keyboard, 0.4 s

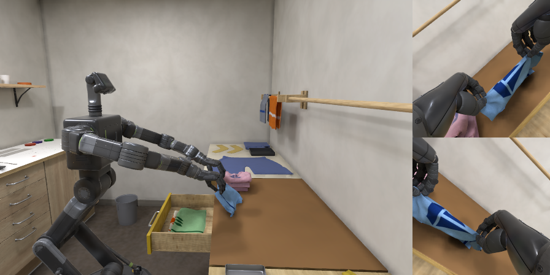R 57 471 1145, 41 91 0, 91 -41 1, 0, tips 17 44 121, 22 58 125, 4 58 125, -13 53 122, -28 55 110. L 68 471 1325, 39 91 -15, -85 42 32, 0, tips 17 -44 122, 21 -59 125, 4 -57 125, -12 -53 122, -27 -55 109. Base. Camera 1390, 0 18 98, 100 1 0

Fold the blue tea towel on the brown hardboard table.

R> a37 f18 w2 j1 L> a37 f19 w2 j1
